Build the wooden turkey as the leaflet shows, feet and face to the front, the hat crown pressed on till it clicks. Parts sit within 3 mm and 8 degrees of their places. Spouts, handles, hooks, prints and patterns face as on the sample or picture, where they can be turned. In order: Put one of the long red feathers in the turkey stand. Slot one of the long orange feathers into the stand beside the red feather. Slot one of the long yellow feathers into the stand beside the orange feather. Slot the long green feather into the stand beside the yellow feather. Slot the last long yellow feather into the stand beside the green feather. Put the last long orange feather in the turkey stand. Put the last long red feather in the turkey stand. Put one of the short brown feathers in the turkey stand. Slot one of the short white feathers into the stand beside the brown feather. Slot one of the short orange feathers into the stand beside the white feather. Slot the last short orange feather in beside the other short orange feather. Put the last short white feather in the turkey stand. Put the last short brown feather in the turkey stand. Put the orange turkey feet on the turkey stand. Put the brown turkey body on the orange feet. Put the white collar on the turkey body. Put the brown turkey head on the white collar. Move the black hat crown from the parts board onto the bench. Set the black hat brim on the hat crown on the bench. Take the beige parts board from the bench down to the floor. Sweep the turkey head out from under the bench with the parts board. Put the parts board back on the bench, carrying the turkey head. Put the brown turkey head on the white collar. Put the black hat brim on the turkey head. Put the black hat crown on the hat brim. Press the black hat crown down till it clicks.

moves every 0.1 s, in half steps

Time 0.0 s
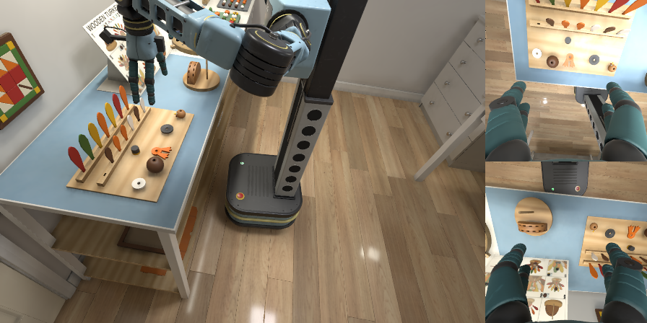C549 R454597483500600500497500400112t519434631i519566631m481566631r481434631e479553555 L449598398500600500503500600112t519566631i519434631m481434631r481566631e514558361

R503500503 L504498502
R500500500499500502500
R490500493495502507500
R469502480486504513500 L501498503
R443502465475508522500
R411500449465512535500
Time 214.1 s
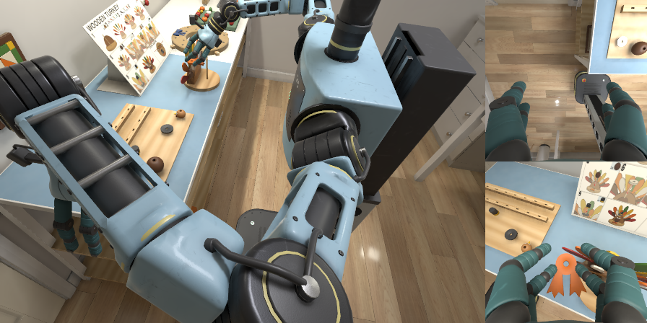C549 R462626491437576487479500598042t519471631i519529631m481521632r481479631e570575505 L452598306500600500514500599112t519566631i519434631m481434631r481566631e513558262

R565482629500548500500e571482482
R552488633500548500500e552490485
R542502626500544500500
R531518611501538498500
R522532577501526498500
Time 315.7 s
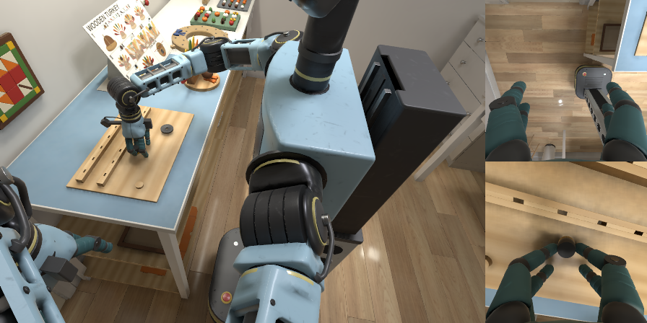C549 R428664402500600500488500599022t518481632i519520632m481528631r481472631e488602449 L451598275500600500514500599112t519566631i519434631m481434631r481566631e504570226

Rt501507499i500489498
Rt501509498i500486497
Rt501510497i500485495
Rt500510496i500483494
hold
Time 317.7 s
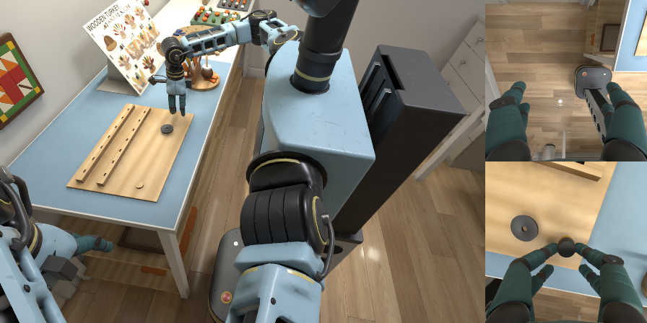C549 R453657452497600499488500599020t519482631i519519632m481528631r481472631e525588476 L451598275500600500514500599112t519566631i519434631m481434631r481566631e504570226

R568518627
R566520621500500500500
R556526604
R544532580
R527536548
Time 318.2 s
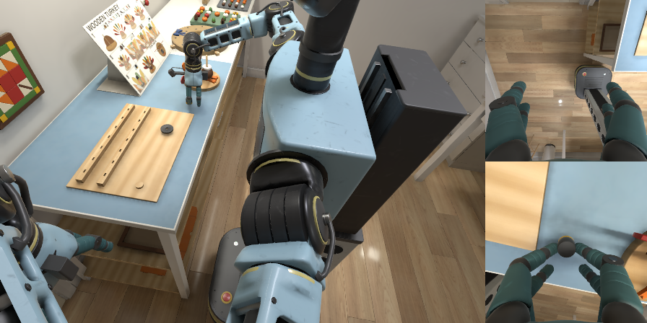C549 R464663473497600499487501599020t519482631i519519632m481528631r481472631e538582478 L451598275500600500514500599112t519566631i519434631m481434631r481566631e504570226

R516536524502500501500
hold
R504514502
hold
hold
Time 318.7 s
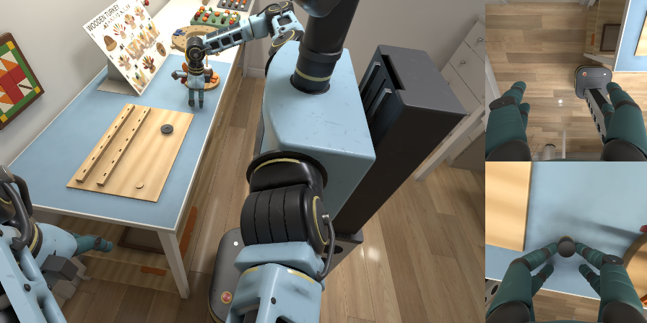C549 R465666475496600500487500599020t519482631i519519632m481528631r481472631e538582478 L451598275500600500514500599112t519566631i519434631m481434631r481566631e504570226

hold
Rt500501500i500499499
R502498501t500499500i500499500
R502496501t500498500i500502500m500502500r500498500
R502492501t500496500i500504500m500505500r500495500
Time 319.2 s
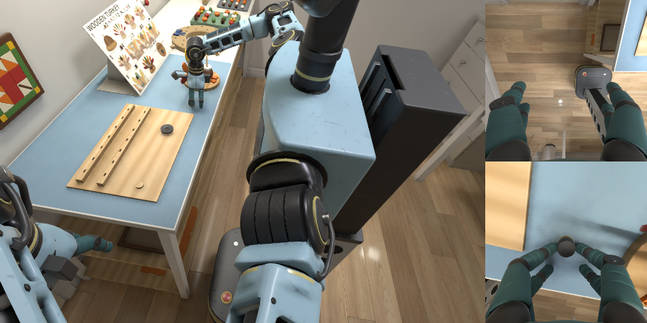C549 R465666475496600500487500599024t519480632i519521633m481529631r481471631e538582478 L451598275500600500514500599112t519566631i519434631m481434631r481566631e504570226

R501480498t500490499i500511499m500507500r500494500
R501466498t500492499i500509499m500502500r500498500
R503454499i500505499m500497500r500503500
R502452501i500500499m500495500
R503464499
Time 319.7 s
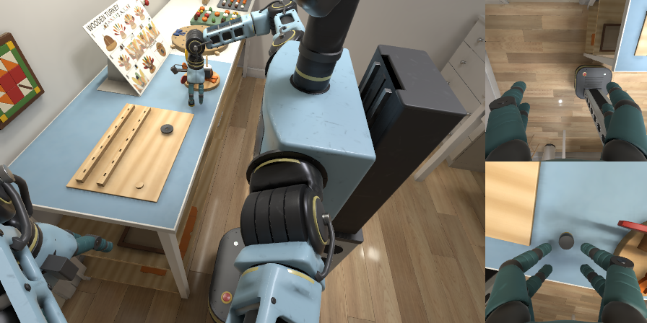C549 R465660475496600500487500599041t519472631i519529631m481529631r481471631e540580478 L451598275500600500514500599112t519566631i519434631m481434631r481566631e504570226

R500478500t499501500
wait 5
R503500499
hold
R502500496
hold
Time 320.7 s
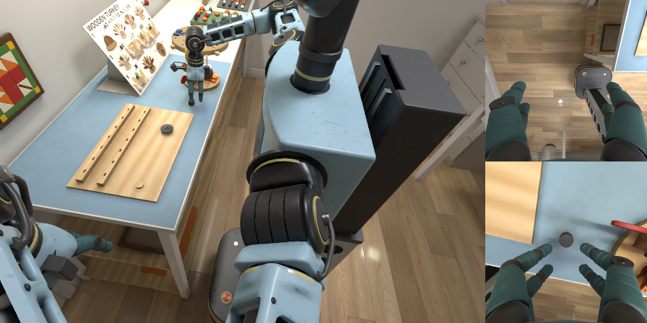C549 R465658475496600500487500599039t518472631i519528631m481528631r481471631e540580478 L451598275500600500514500599112t519566631i519434631m481434631r481566631e504570226

hold
hold
hold
R501492483499508508500t500490500i500510500m500509500r500491500
R499488462498518514500
R496492442499528523500i500508500m500508500
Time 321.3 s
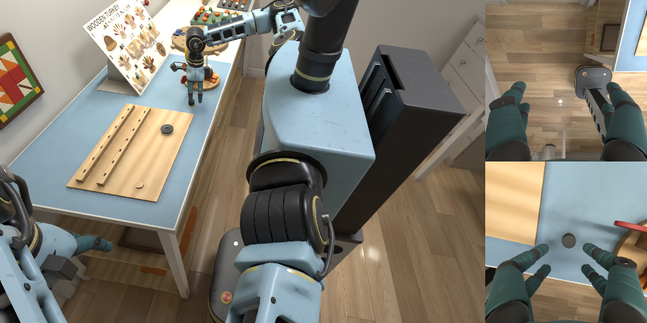C549 R465657473493600500491500600052t518465631i519534631m481534631r481466631e541579478 L451598275500600500514500599112t519566631i519434631m481434631r481566631e504570226

R494498428499534528500
R488502421499536532500
R482504419501538533500
R472498418501538533500
R464492422503538534500
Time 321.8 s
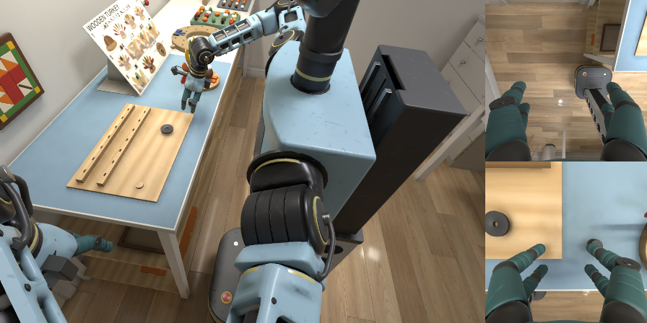C549 R462657458474596505515499599058t518463631i519537631m481537631r481463631e544578478 L451598275500600500514500599112t519566631i519434631m481434631r481566631e504570226

R456486425506538533500
R452484428508540532500
R450482429510540533500
R447480430512540533500
R447482430515540532500e411560484
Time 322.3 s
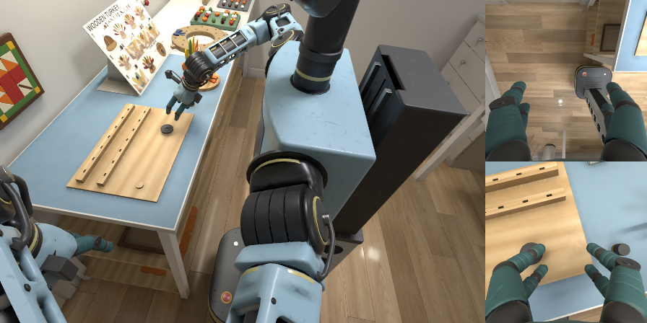C549 R452655445458588519540499592058t518463631i519537631m481537631r481463631e535585477 L451598275500600500514500599112t519566631i519434631m481434631r481566631e504570226

R449484431515538530500
R454490435514536528500
R461496444514530523500
R473500462508520517500
R487500479
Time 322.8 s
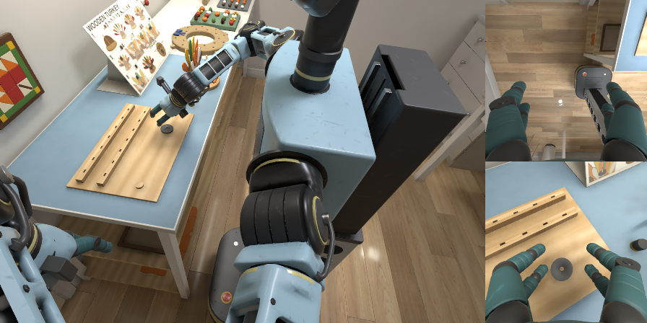C549 R442653433450578538560500580058t518463631i519537631m481537631r481463631e517597471 L451598275500600500514500599112t519566631i519434631m481434631r481566631e504570226

hold
R501500498501502503500
R502500501
hold
hold
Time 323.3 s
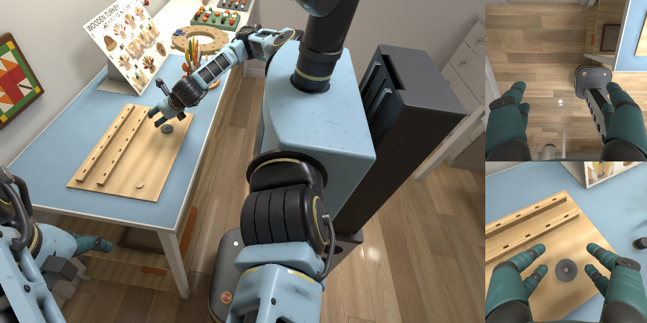C549 R442653432449576539562501579058t518463631i519537631m481537631r481463631e516598470 L451598275500600500514500599112t519566631i519434631m481434631r481566631e504570226

R504520500501500498500
R504542500
R504556500
R503556499
R503538499
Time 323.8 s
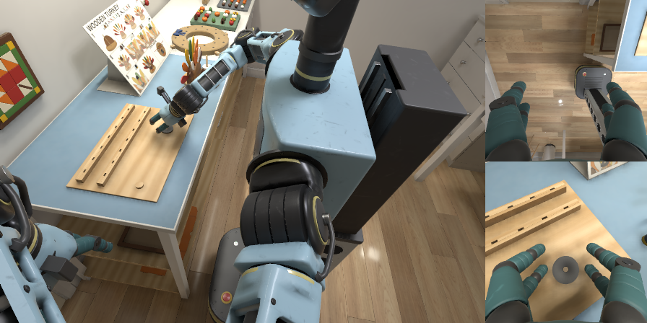C549 R442661432450577540562500579058t518463631i519537631m481537631r481463631e516601469 L451598275500600500514500599112t519566631i519434631m481434631r481566631e504570226

R503522499
R503508499500498500500
hold
hold
hold
Rm500490500r500510500
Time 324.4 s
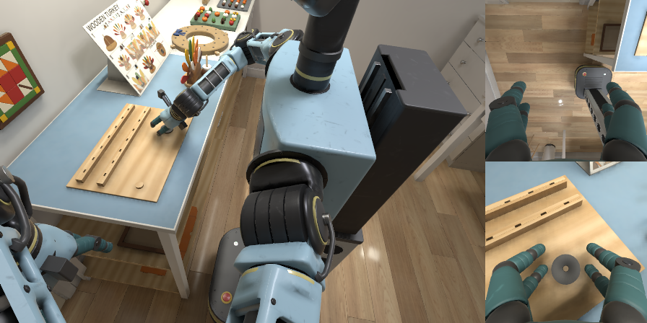C549 R442663432449577539561500579058t518463631i519537631m481537631r481463631e516602469 L451598275500600500514500599112t519566631i519434631m481434631r481566631e504570226

hold
hold
hold
Rm500496500r500505499
Rm500493499r500507499
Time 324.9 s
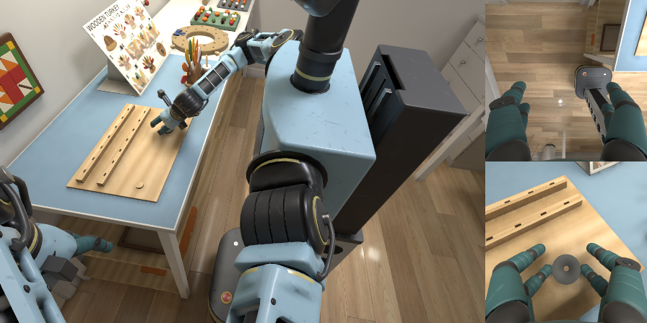C549 R442663432449577539561500579058t518463631i519537631m481529631r481471631e516602469 L451598275500600500514500599112t519566631i519434631m481434631r481566631e504570226

Rm500491499r500509498
Rm500489498r500511498
Rm500488497r500512497
Rm500487497r500513497
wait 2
R503480503
R504460510
R510442537
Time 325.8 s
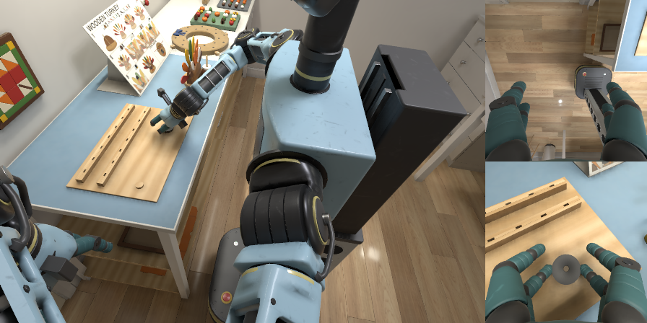C549 R442661432449577539561500579058t518463631i519537631m481528631r481472631e516601470 L451598275500600500514500599112t519566631i519434631m481434631r481566631e504570226

R517438568
R528448599
R539464619
R548482629
R553498631
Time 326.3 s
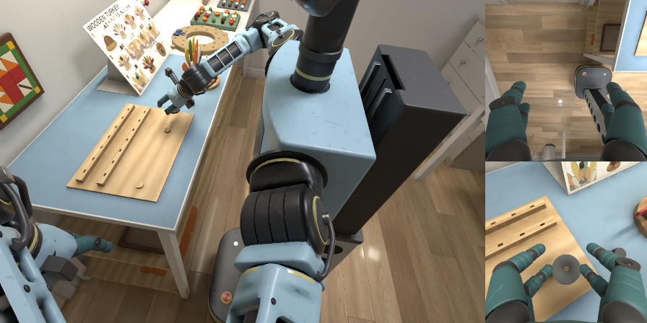C549 R447652450449577539561500579058t518463631i519537631m481528631r481472631e531588476 L451598275500600500514500599112t519566631i519434631m481434631r481566631e504570226

R556508630501502498500
R555514626
R546522606
R537528581
R524532551500500500500
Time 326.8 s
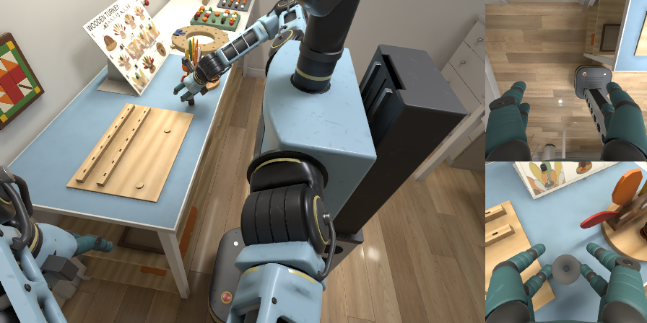C549 R457655473450577540561499579058t518463631i519537631m481528631r481472631e546577477 L451598275500600500514500599112t519566631i519434631m481434631r481566631e504570226

R513532525
R505522509
hold
R503506499
hold
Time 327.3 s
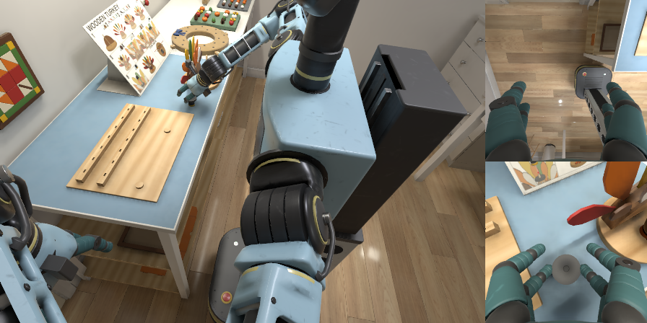C549 R458659476450577539561499579058t518463631i519537631m481528631r481472631e546577477 L451598275500600500514500599112t519566631i519434631m481434631r481566631e504570226

R503500499
hold
hold
R501502498503500503500
R501506498506500507500
hold
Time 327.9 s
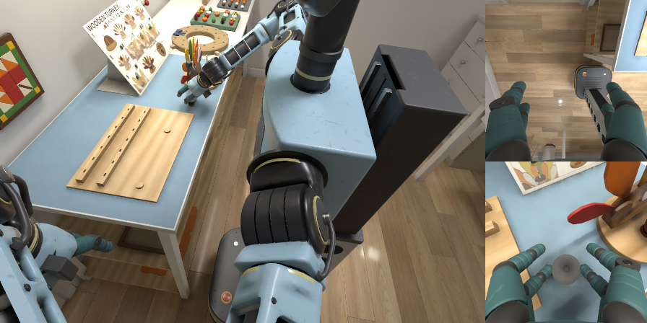C549 R458660476449576541561499579058t518463631i519537631m481528631r481472631e546577477 L451598275500600500514500599112t519566631i519434631m481434631r481566631e504570226

R501504498
hold
R503500499
hold
hold
Rm500499500r500501500
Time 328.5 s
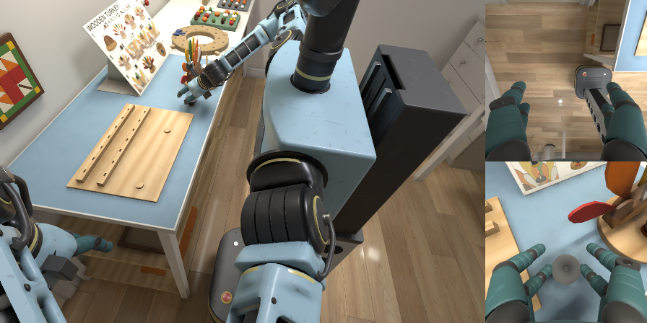C549 R458661476448575541561499579058t518463631i519537631m481528631r481472631e546577477 L451598275500600500514500599112t519566631i519434631m481434631r481566631e504570226

R502494501m500501500r500501500
R502478501t500498500i500502500m500502500r500498500
R499460497t500495500i500505500m500503500r500496500
R490450487497506497500t500490500i500511500m500516499r500483499
R478448471494512493500t500479500i500521500m500527499r500473499
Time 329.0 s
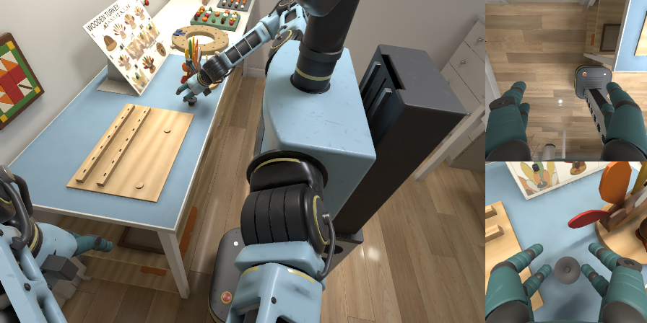C549 R458656476448575541562499579068t518457631i519542631m481534632r481466631e547576477 L451598275500600500514500599112t519566631i519434631m481434631r481566631e504570226

R458458450489524489500t500482500i500519500m500526499r500474499
R442470432485532485500i500512500r500483500
R430484418480538481500r500492500
R427492411478540480500m500503500e365576480
R426500408477542482500e360568467
